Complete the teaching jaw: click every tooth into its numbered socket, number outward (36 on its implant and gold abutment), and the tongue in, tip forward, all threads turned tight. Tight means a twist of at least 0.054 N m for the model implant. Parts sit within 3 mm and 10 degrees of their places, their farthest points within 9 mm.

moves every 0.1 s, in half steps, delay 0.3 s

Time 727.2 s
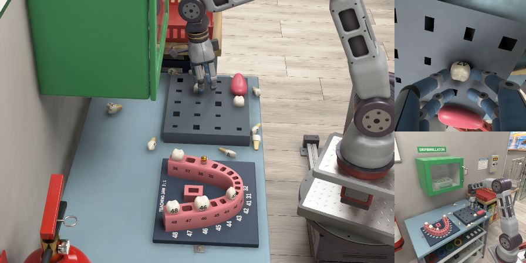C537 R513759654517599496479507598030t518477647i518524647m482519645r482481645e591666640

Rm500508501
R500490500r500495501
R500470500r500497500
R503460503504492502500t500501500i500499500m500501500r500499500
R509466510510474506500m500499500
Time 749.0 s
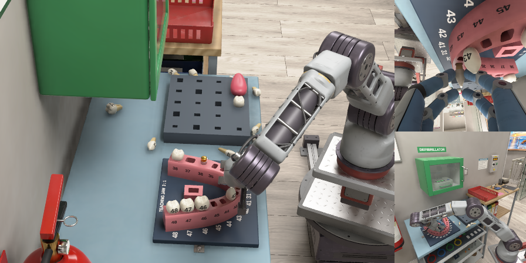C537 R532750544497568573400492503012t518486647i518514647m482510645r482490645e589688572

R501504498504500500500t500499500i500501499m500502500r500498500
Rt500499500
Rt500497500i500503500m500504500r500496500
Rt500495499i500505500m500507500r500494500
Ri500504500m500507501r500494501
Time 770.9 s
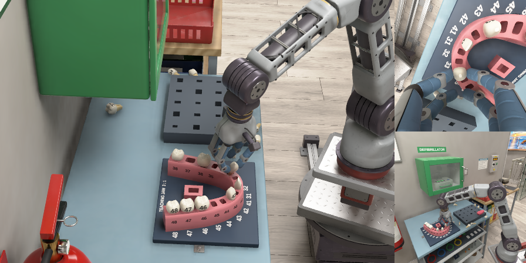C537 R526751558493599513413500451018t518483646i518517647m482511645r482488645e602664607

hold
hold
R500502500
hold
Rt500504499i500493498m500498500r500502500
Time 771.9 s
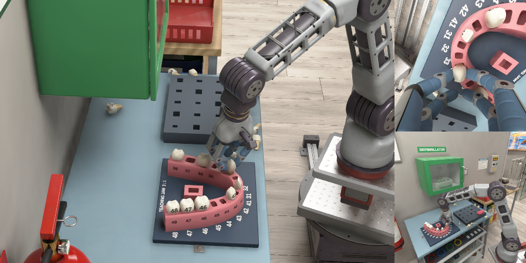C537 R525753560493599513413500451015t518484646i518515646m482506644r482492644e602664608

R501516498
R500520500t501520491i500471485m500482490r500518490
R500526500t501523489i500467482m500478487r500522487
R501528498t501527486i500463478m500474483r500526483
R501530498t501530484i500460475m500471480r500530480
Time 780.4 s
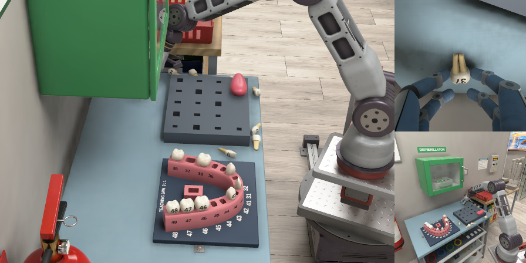C537 R461767661446583485524498403032t518476647i518524647m482519645r482481645e577674648

R498490499501500498500
R498466499502500496500
R496450498503500488500m500502500r500499500
R493452497507498473500
R488466497511498459500
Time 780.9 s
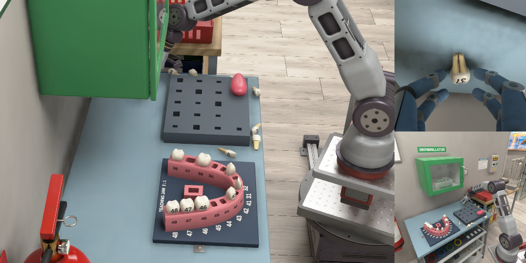C537 R461765661446583486524499403043t518471647i518530647m482528646r482471646e578673647

R488484497513498453500
R487498499513498453500
R490504498511498459500
R494510498509500469500
R496520498506500481500
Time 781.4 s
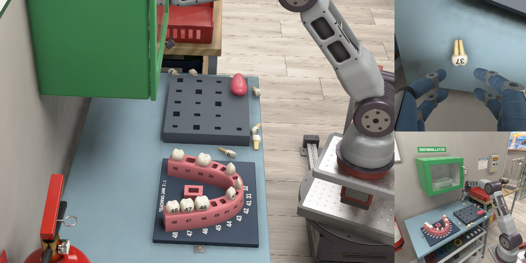C537 R459756661474596493525499403043t518471647i518530647m482530646r482471646e564683646

R498522499502500490500
R500512500
hold
hold
R498512499500496500500
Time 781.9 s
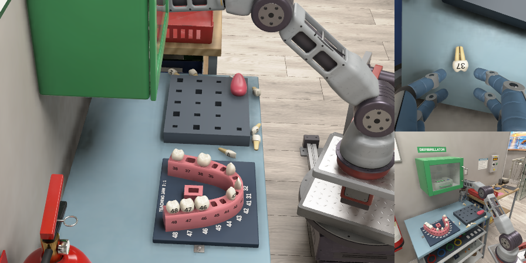C537 R459760661495600498525500403043t518471647i518530647m482530646r482471646e555693646

R499522497500492500500
R499528497
R500526500t500502500i500497500m500499501r500501501
R500528500t500506500i500494500m500495501r500505501
R500524500m500492500r500508500
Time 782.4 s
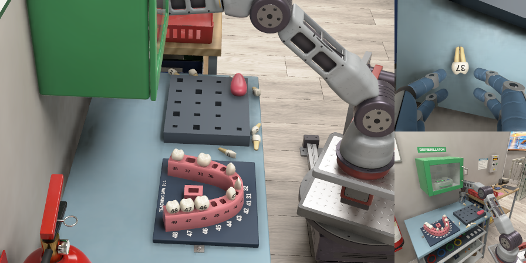C537 R458764660495600498528500404043t518471647i518530647m482530646r482471646e554693646

R500516500t500506500i500494500m500494500r500506500
Rt500506500i500494500m500494500r500506500
Rt500502499i500497499m500498499r500502499
Rt500503498i500495498m500495498r500505498
Rt500502499
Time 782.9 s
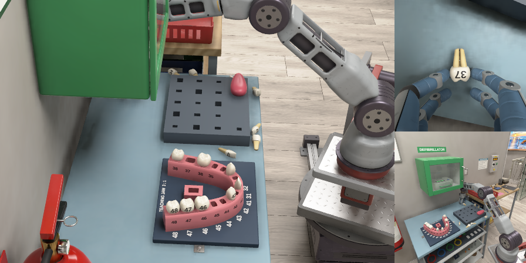C537 R458769660495600498528500404029t518478647i518523647m482523647r482478647e554694646

Rt500504499i500494498m500496499r500504499
R500496500i500495499
R503476499t500505499
R507454499500502504500
R520434498500508515500
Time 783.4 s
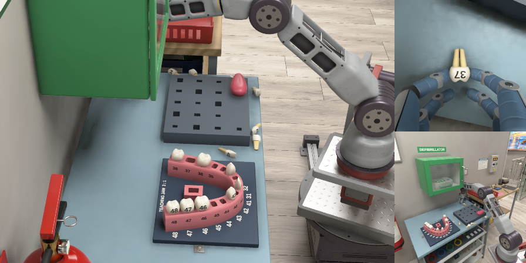C537 R458768660495600498528500404028t518478646i518522646m482518645r482483645e554694646

R532426496499512523500
R539438495499514528500
R544464494497514529500
R546480493496514531500
R549490492495516533500
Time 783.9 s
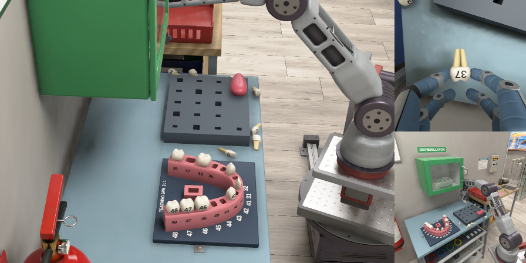C537 R464753659480598499521503402028t518479646i518522647m482517645r482484645e569679644

R554496490495516533500
R560496490494514530500
R575498486494512526500
R589498483496510520500
R595500481497506512500
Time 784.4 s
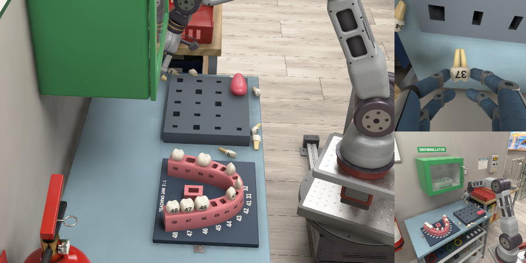C537 R477750657452588499506502400028t518479646i518522647m482517645r482484645e595664640

R586502481
R557512487
R529520493
R510518498
hold
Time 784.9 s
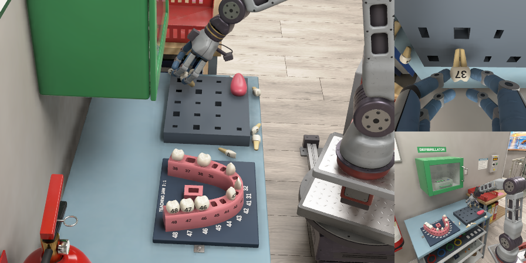C537 R498750653443582499501500400027t518479646i518522647m482517645r482484645e617658636

hold
R500500500
hold
R501506498
R501510498502498501500
R503514497
R507514499
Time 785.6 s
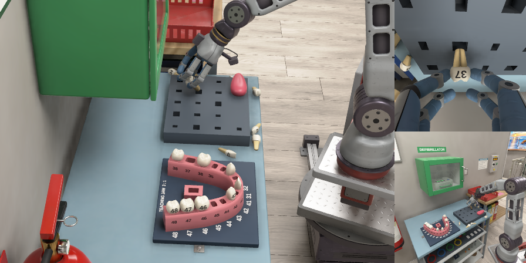C537 R500753653444583499501500400027t518479646i518522647m482517645r482484645e617658636

R508510501
R510504502
R515500500
R518498499
R520494500
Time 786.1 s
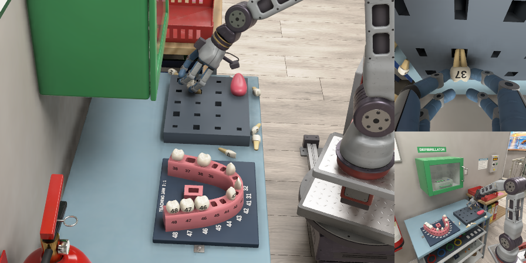C537 R501756653443582499502501400027t518479646i518522647m482517645r482484645e617658636

R520496500
R515500500
R508508501t500502499i500496499
R502516501t500501500i500498500
R498518499t500499500i500501500
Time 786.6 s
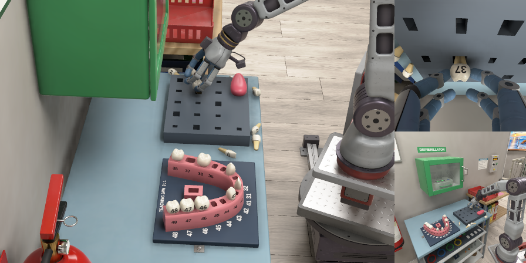C537 R506755653443582499502501400027t518479646i518522647m482517645r482484645e622657635

R498512499501500503500m500501500r500499500
R499504502500500504500t500499500i500501500m500502500r500498500
Rt500499500i500501500
R500498500t500497500i500503500m500504500r500496500
Rt500494500i500507500m500508501r500491501
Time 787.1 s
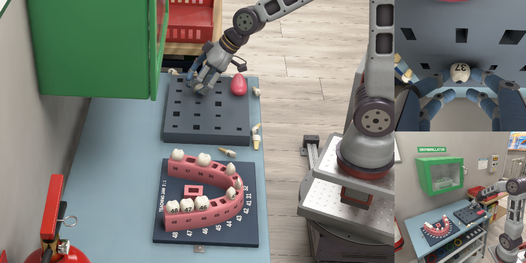C537 R506758653442582500502501400030t518478647i518524647m482517645r482484645e621657636

Rt500494500i500506500m500509501r500490501
Ri500503500m500507501r500492501
R500490500m500505501r500495501
R500466500
R498456499499506497500
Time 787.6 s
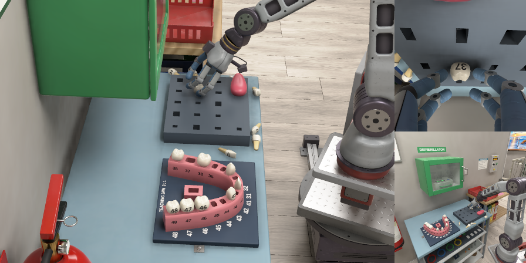C537 R506758653442581499502501400042t518471647i518530647m482526646r482474646e621657636

R497470501497518492500
R497488501494532489500
R498496504493542486500
R498496504493550486500
R498498504495556485500
